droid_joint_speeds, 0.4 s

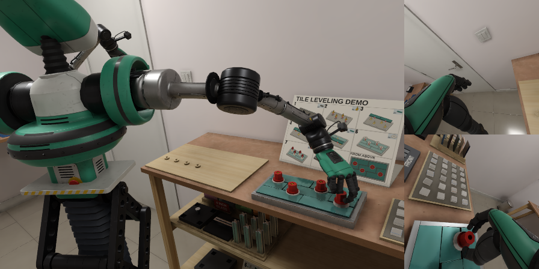R joints 92 109 -123 73 65 -77 125, 65 -770 921, 0 0 -100, -87 -50 0, 37, tips 15 21 124, 24 72 125, 7 73 125, -10 41 66, -21 39 59. L joints 85 19 -49 87 47 -107 47, 549 60 1294, 0 0 -100, -100 0 0, 96, tips 15 12 123, 21 -106 124, 4 -106 125, -13 -107 122, -28 -104 102. Torso joints 374. Base. Camera -705 -555 1412, 92 21 -33, 18 -97 -13

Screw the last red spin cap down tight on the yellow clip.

[-0.28, 0.55, 0.11, 0.55, -0.61, 1.19, -1.20, 0.62, 0.000, 0.000, 0.000, 0.000, 0.000, 0.000, 0.000, 0.000, 0.000, 0.000, 0.000, 0.000, 0.000, 0.000, 0.000, 0.00, 0.00, -0.01, -0.01, 0.00, 0.01, 0.00, 0.00, 0.000, 0.000, 0.000, 0.000, 0.000, 0.000, 0.000, 0.000, 0.000, 0.000, 0.000, 0.000, 0.000, 0.000, 0.000, 0.003, 0.000, 0.000, 0.000]
